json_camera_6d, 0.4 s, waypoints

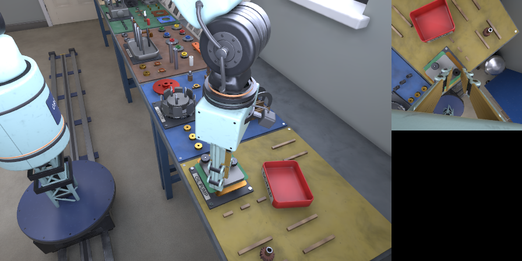R 58 109 601, 0 72 69, -43 62 -65, 29. Camera 584, 0 -72 -69
{"arm": {"position": [0.058, 0.109, 0.601], "rotation": [0.904, 0.298, -0.308, -0.428, 0.624, -0.654], "gripper": 0.029}}

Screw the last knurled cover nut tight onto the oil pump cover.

{"arm": {"position": [0.058, 0.109, 0.602], "rotation": [0.936, 0.246, -0.253, -0.353, 0.646, -0.677], "gripper": 0.020}}
